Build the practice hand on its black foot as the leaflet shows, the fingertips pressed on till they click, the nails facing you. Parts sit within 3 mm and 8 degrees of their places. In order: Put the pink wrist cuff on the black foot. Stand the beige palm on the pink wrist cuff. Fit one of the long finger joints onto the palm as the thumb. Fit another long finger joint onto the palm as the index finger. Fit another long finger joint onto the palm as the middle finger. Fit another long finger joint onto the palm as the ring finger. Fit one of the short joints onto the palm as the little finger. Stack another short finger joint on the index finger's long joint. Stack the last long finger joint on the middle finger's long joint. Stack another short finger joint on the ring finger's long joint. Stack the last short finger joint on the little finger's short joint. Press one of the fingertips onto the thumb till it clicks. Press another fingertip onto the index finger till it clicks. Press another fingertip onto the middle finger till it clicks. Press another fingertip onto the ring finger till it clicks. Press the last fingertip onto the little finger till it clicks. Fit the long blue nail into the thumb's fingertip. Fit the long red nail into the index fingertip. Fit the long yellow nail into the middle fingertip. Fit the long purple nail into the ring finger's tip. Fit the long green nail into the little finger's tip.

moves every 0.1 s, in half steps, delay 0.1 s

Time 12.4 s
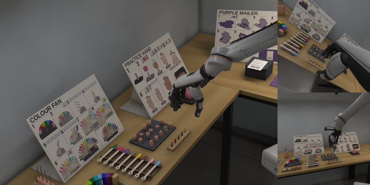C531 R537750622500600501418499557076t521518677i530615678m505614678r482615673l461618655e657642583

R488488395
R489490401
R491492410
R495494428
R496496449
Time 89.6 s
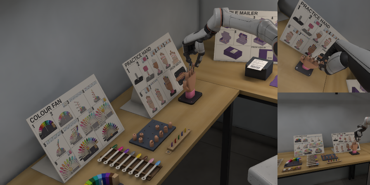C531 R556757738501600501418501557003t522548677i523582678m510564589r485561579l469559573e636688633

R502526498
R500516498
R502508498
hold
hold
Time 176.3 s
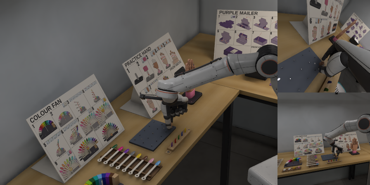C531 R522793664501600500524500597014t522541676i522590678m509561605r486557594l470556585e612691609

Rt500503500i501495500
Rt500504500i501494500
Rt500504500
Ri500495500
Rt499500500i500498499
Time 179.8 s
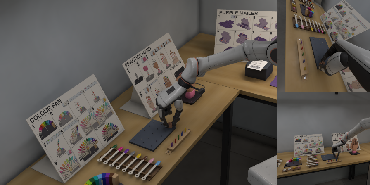C531 R521794663500600500403500475004t522547676i523580678m509564589r486560579l468559572e626686620

hold
hold
Rt501507498i501492497
Rt500502499i500497499
R502496498t500499500i500501500
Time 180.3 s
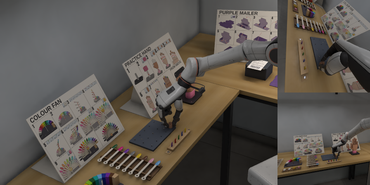C531 R521794664500600500404500473004t522547676i523580678m509564589r486560579l468559572e626687621

Rt500499500i500501500
Rt500498500i500502500
R502494500t500498500i500502500
R502486500t500494500i499508500m500499502r500499502l500499502
R504476501500504500500t500490500i498514500m500500503r500496505
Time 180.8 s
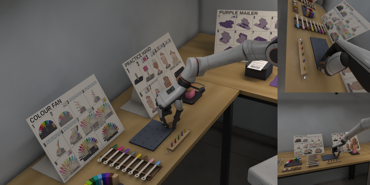C531 R521794663500600500404500473008t521544676i523583678m509564589r486560579l468559572e626687621

R504478501500526500500i498513500m500498510r500498509l501497507
R502484498500548500500t500496500m500499507r500499506l501499504
R502490498500554500500m500499511r500500504l502498508
R502490498502550500500t500501500r500500503
R502492498502544500500m499500507l501499506
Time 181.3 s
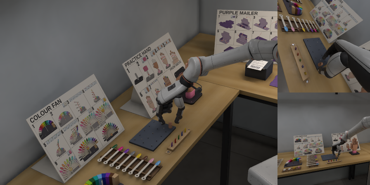C531 R521790664501600499400501503024t521535676i521598679m509561598r486558588l469556579e632684615

R502492500502540500500r500500503
R502494500502538500500r500500503
R502494498502536500500m500501501r500500503
R502494498502536498500
R502494500502534498500
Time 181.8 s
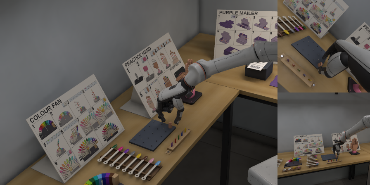C531 R521788664500600499408501540023t521535676i521598679m509561605r486557593l470555585e636682610

R500494500502534498500
R502494500502538500500
R502494500502542500500
R502494500502546498500
R502492502502552498500
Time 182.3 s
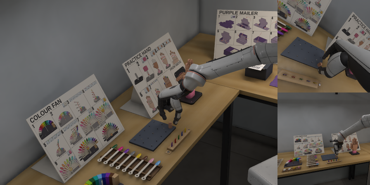C531 R521787663500600499428501570023t521535676i521598679m509562605r486558593l470555585e636682607

R502492502502560498500
R502490502502562498500
R502492500502562498500
R502500500500548498500
R502510500501530496500
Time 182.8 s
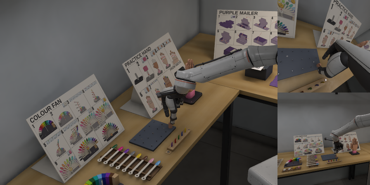C531 R522785664499600499475500597023t521535676i521598679m509562605r486558593l470555585e628684607

R502510500501514496500
R502504500
hold
hold
hold
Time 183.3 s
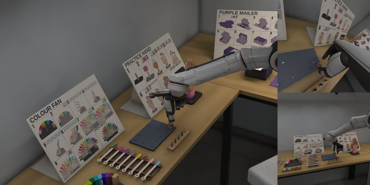C531 R522787664501600500489500599023t521535676i521598679m509562605r486558593l470555585e623685608

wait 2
R502510500t500505500i500493499
R502522500
R502530498
R502526498t500504500i500496500
R502520500502500500500i500496500
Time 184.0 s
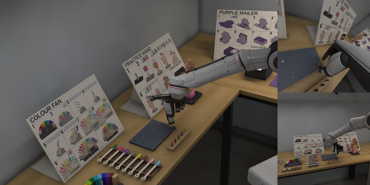C531 R522791664501600500489500599016t522540676i522592678m509562605r486558593l470555585e622686608

R502510500t500504500
Rt500504500i501496500
Rt500504500i501496500m499500500
R502498500t500504500i501496500
Rt499504500i500496500
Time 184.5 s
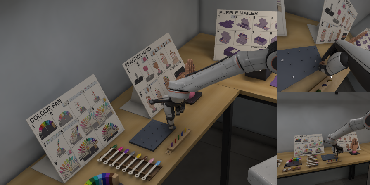C531 R522794664501600501489500599008t522545677i523587678m509562606r486558593l470555585e621686608

Rt499504500i500496500
Rt500499500i500496500m501500500
R502496500t501503499i500498499
R504486499t501509497i501493497m501500497r500500497l500500497
R509468497500498502500t501516495i501488495m500499495r500500496l501500496
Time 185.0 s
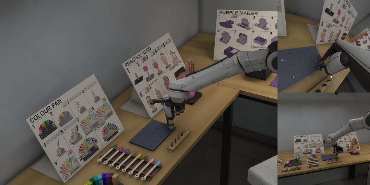C531 R522794664501600501489500599005t521546677i523583678m509562606r486558593l470555585e621686608

R523446497500492502500t501516496i502487496r500500496l501501496
R536428499500488500500m500500495r500500496l501501496
R543414511500484500500t501514496i502487496m500500495r500500496l501501496
R545406523498482498500r500501496
R543404535498480498500m500500496r500501496l500501497
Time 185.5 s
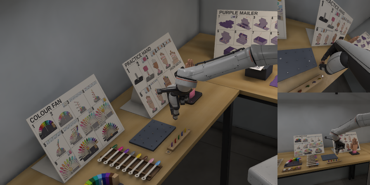C531 R528779665500600501481499598001t522550676i523583678m509562598r486557587l470557579e634682606

R540406542500478500500m500500496r500501496l500501497
R537410548500478500500
R536408556500478500500t501513496m500500496r499501497l500501497
R535414560500476500500
R535416564500476500500m500501497r499502498l500501498
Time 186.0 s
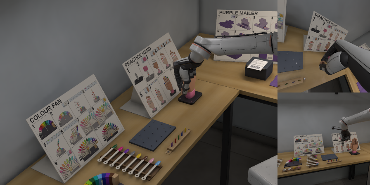C531 R538753677500600500461500592001t522550676i522583678m509562593r486559582l470558574e648680603

R534418568500476500500
R532424570500476500500m500502498r500502498l500501499
R531428575502474500500
R532432580502474500500
R532438586502476500500
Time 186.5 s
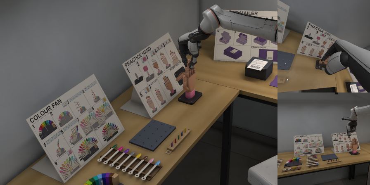C531 R547732695500600500440501580003t522550676i522583678m509564590r486561579l469560572e648680605

R531446592500476500500
R530462596500476500500
R528482599500476500500
R522514596502478502500
R517548588502478502500
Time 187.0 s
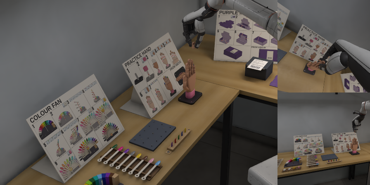C531 R554720721501600499423501564003t522550676i522583678m509564589r486561579l469560572e639684622

R510576566500480500500
R503594547500482500500
R498596526502484500500
R498586512502486500500
R498562502
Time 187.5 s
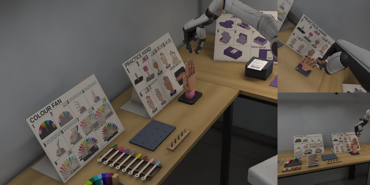C531 R556742738501600499412501547003t522550676i522583678m509564589r486561579l469560572e635690637

R500542500500496502500
R500518498
hold
hold
hold
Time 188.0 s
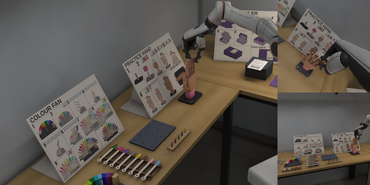C531 R556750738500600499410500544003t522550676i522583678m509564589r486561579l469560572e635690637

Rt500513496i503486495
hold
hold
R505502497502492500500
R505508497504486503500
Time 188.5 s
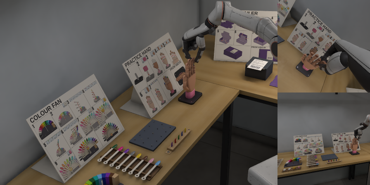C531 R556750738500600499410500543003t521550676i524583678m509564589r486561579l469560572e635690637

R504508499502490502500
R502506498
R502508498
R502510498
R502510498
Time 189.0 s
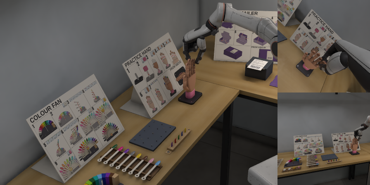C531 R556752738499600501407499538003t520550676i524582678m509564589r486561579l469560572e635690637

R502514498
R502516500
R502516500
R502518498
R502518498
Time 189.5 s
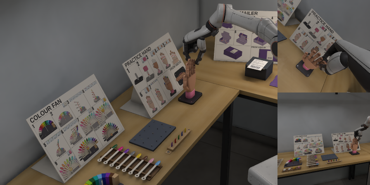C531 R556753738499600501407498538003t520549676i524582677m509564589r486561579l469560572e635690637

R500516498t504514496i501488496
R502512498
R502512498
hold
R500506498
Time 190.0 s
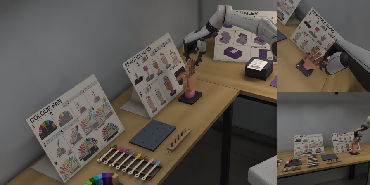C531 R556754738499600501407499537003t520549676i523582677m509564589r486561579l469560572e635690637

R500502498
R500500498
R502500498
R502500498
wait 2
R502498498t502507498i501494498
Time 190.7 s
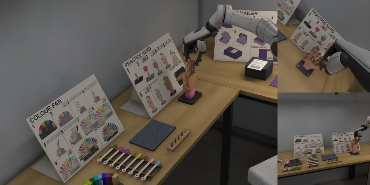C531 R556754738499600500407499537003t520549676i523582677m509564589r486561579l469560572e635690638

Rt500501500i500499500
Rt500499500i500501500
R502496498t500499500
hold
R502494498
R502478498
R501458496502500500500
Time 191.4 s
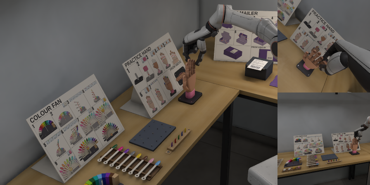C531 R556753738499600500407499538006t520547677i523584678m509564589r486561579l469560572e635690637

R498436484504502501500
R493426467506506499500m500499502r500499501l500499501
R487434439508508499500i499501500m500497505r500498506l501498505
R481456414508508499500t501499500i499502500m500496508r500498505l500498504
R478480402509508497500m500499510r500498509l501498508
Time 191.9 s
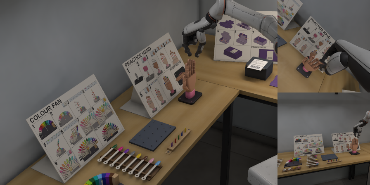C531 R554738731499600505409497541004t520548676i523584677m509563591r486560581l469559573e637686629

R477498397509508497500m500500506r500499506l500499505
R477514397509508497500m500500505r500500505l500500504
R479524398508508499500m499500503r500500503l501500502
R479532400510510500500m499500503r500500503l501500502
R480536402510510498500m499501503l501500502
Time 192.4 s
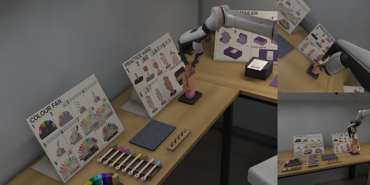C531 R548739704502599514412495548005t521547676i522586678m509561602r486558590l469557581e647680607

R480540406509510497500m500501503r500499502l500499502
R478546406508510499500
R479550408508510499500l501499501
R481554410508510499500
R481558414509510497500
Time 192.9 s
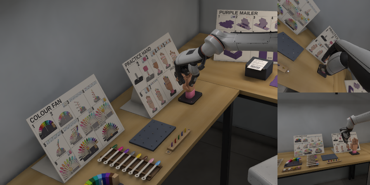C531 R542753676505597524418490557006t521547676i522586678m509562605r486557593l470556584e659680597

R480560416509508497500
R482564420508508499500
R483568425508508499500
R482576429506508499500
R486580435506508499500
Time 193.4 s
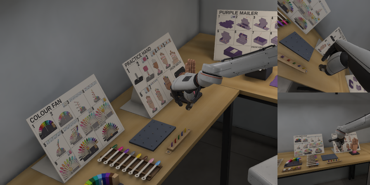C531 R537768657509594532423486562006t521547676i522586678m509562605r486557594l470555584e657680599

R489580452504508499500
R495572469502506498500
R498554488
R501538496500500500500
R502518500
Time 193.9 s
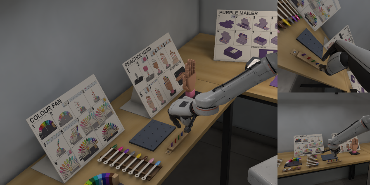C531 R534788645512592536426484566006t521547676i522586678m509562605r486557594l470555584e644680600

hold
hold
hold
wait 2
R502504502t500504500i500497500
R502508502
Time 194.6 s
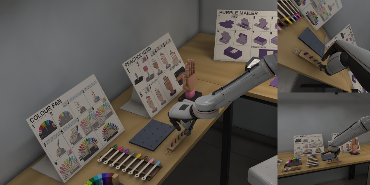C531 R534790645512592536426484565006t521547676i522586678m509562605r486557594l470555584e642680600

R502508500t500504500
R500504500t500504500i500497500
R502502500498500500500t500504500
R502500500t500504500i500497500
R502498500500500500500t500504500i500497500
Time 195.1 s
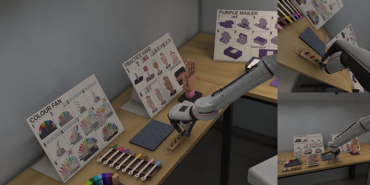C531 R534792645512593536426484566000t521553676i523581678m509562605r486557594l470555584e641680600

Rt500504500i501497500
Rt500504500i501497500
Rt500501500i500498500
R502496500t500502499i500497499m500500499
R502484500t501506498i501494498m500500496r500501497l500501497
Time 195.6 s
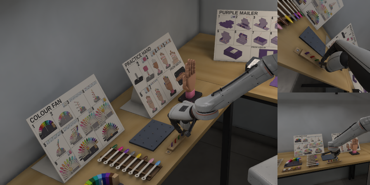C531 R534792645512593536426484566000t522557677i523579678m509562605r486557594l470555584e641680600

R502470502t501509497i502492497m500499495r500500496l501500496
R502448510m500500495r500500496l501501496
R504432525t501509497i501492497m500500495r500500496l501501496
R509422546m500500496r500500496
R513422565m500500496r500501496l500501497
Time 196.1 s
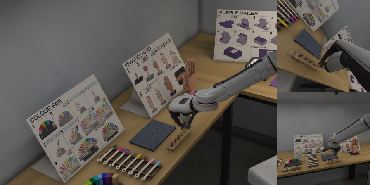C531 R534782648512593536426484565000t522558676i524577678m509562599r486557589l470557580e647680600

R513430575m500500496r500501496l500501497
R512438583500500502500
R515444589m500500496r499501496l500501497
R516448593m500500496l500501497
R516454595
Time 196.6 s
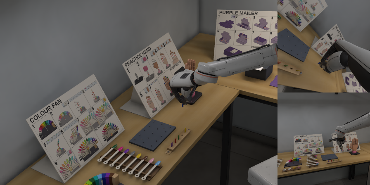C531 R537764668512593534426485566000t522558676i523577677m509562593r486558583l470558575e653680600

R516460595502502502500m500501497r500502498l500501498
R518462598
R518466598
R517472602502500502500m500501499r499502499
R515480599
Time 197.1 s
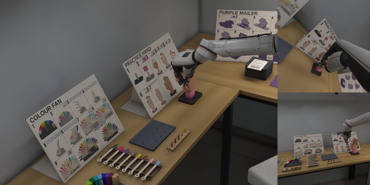C531 R541753695511593534427485566000t522558676i523577677m509563589r486560580l469560572e649680602

R517490591
R515502577
R509516548
R503524519
R502516502502500500500
